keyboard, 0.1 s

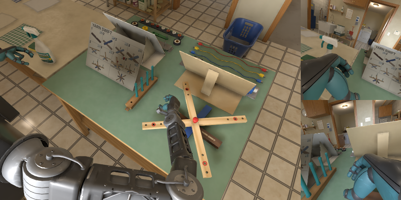R 69 831 564, -46 72 53, 63 -16 76, 32, tips 15 23 125, 23 70 125, 6 70 126, -10 40 66. L -678 720 783, 77 64 1, 1 0 -100, 50, tips 15 -14 124, 24 -80 126, 7 -80 125, -10 -40 66. Base. Camera 1751, 0 82 57, 100 0 0

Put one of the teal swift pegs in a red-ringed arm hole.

R> a19 f3 w10 i3 e3 j4
